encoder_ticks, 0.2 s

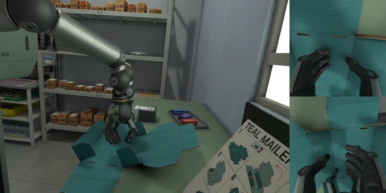R joints 100 10 -120 77 -64 13 -21, 601 -64 886, 5 0 -100, -100 2 -5, 40, tips 0 -30 145, 23 28 146, 0 28 147, -23 27 147. L joints 87 9 -110 67 -70 5 -33, 593 60 820, 0 0 -100, 100 -3 0, 41, tips 0 30 145, 23 -28 146, 0 -28 146, -23 -28 147. Torso joints 741. Base. Camera 737 -710 1218, -8 97 -23, 99 9 7
3185,2157,687,2919,1320,2199,1810,40,0,-30,145,23,28,146,0,28,147,-23,27,147,3034,2155,799,2810,1254,2104,1676,41,0,30,145,23,-28,146,0,-28,146,-23,-28,147,741,0,0,2048

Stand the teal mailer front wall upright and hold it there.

3195,2180,698,2968,1313,2184,1832,47,0,-35,145,23,33,146,0,33,147,-23,33,147,3024,2156,794,2807,1265,2098,1673,45,0,32,146,23,-30,148,0,-30,147,-23,-28,147,740,0,0,2048
